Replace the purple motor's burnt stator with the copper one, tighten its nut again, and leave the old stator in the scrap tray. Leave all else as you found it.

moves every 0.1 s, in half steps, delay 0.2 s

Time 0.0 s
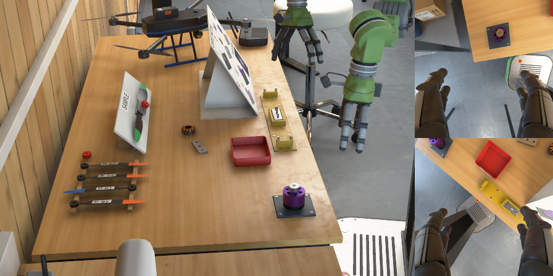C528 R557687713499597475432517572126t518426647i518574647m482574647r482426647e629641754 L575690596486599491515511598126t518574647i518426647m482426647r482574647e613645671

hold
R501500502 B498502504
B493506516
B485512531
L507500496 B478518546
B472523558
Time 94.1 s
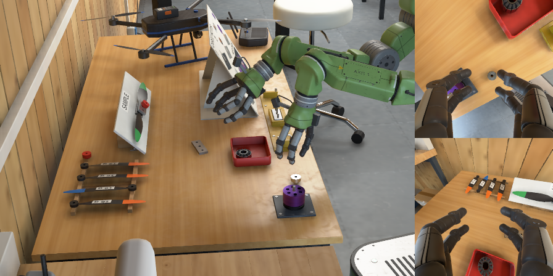C528 R498705668423555469463500593060t518462647i518538647m482538647r482462647e618690711 L546727640482598498557511582045t519531646i518469647m482469647r482530647e633673627

L504530510502512487500
L503520505500508493500
hold
hold
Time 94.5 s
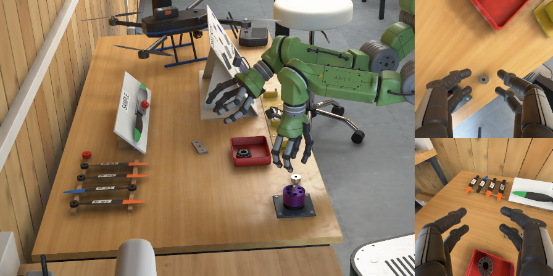C528 R498705668423555469463500593060t518462647i518538647m482538647r482462647e618690711 L547735644499600500568501573045t519531646i518469647m482469647r482530647e624672629

hold
L499510498
L497522499
L497532499
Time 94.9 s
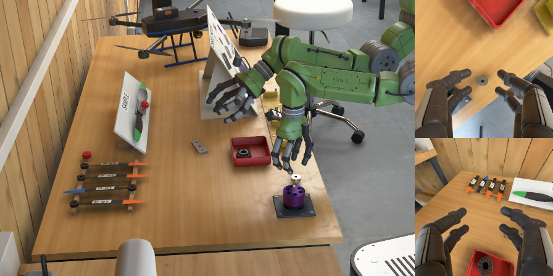C528 R498705668423555469463500593060t518462647i518538647m482538647r482462647e618690711 L547737644500600500570500572045t519531646i518469647m482469647r482530647e623672629

L499536498
L500530500
L500520500
L502510499
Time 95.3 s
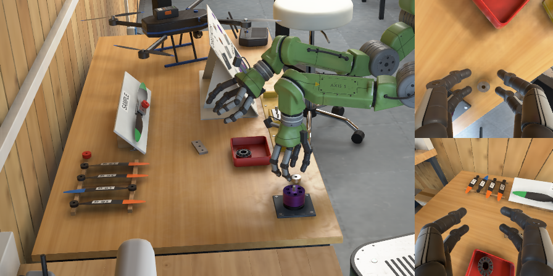C528 R498705668423555469463500593060t518462647i518538647m482538647r482462647e618690711 L546743644500600500570500572045t519531646i518469647m482469647r482530647e622674630

hold
L503500501
hold
Lm500509500r500491500
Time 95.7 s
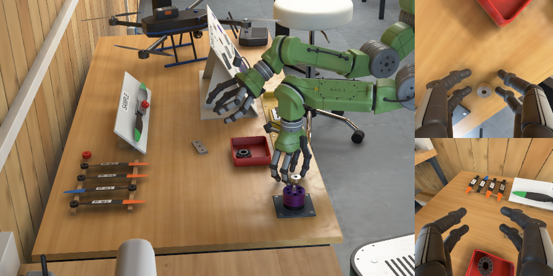C528 R498705668423555469463500593060t518462647i518538647m482538647r482462647e618690711 L546746644500600500570500572045t519531646i518469647m482469647r482530647e622676630

Lm500510499r500489499
Lm500512498r500488498
Lm500512497r500488497
Lm500511498r500489497
Lm500511497r500488496
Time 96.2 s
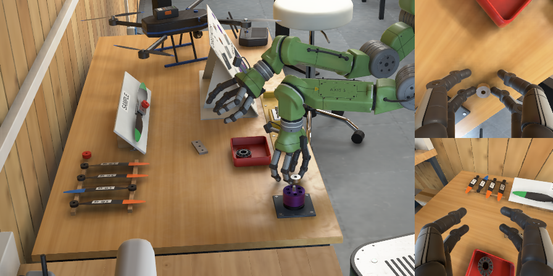C528 R498705668423555469463500593060t518462647i518538647m482538647r482462647e618690711 L546746644500600500570500572045t519531646i518469647m482479646r482520646e622676630

Lm500512497r500488496
hold
hold
hold
L502474499m500511496
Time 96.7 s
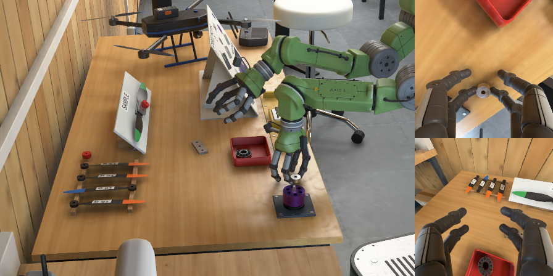C528 R498705668423555469463500593060t518462647i518538647m482538647r482462647e618690711 L546746644500600500570500572045t519531646i518469647m482481646r482518646e622676630

Re497498499 L502450499e500488500
L502438499
L502444499
L502464499
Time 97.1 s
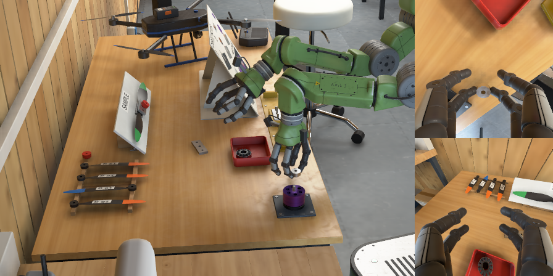C528 R498705668423555469463500593060t518462647i518538647m482538647r482462647e618689711 L546740644500600500570500572046t519531646i518469647m482481646r482518646e622674629

hold
hold
hold
L500488493500490500500
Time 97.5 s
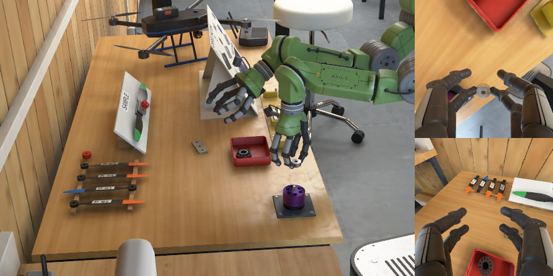C528 R498705668423555469463500593060t518462647i518538647m482538647r482462647e618689711 L546733644500600500570500572046t519531646i518469647m482481646r482518646e622671629

L498474482500478500500
L495460465500462500500
L491456451500446500500
L487464442500436500500
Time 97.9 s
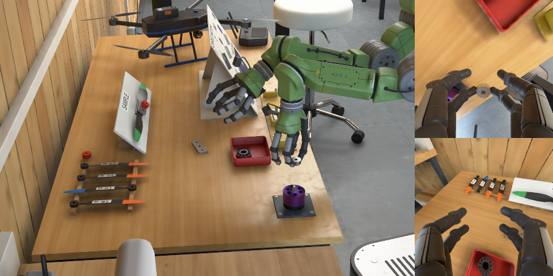C528 R498705668423555469463500593060t518462647i518538647m482538647r482462647e618689711 L545730641500600500561500579046t519531646i518469647m482481646r482518646e622670629

L489480436499432498500
L490490435499430498500
L493494436500428500500
Re497498499 L495494435498428501500e492500476
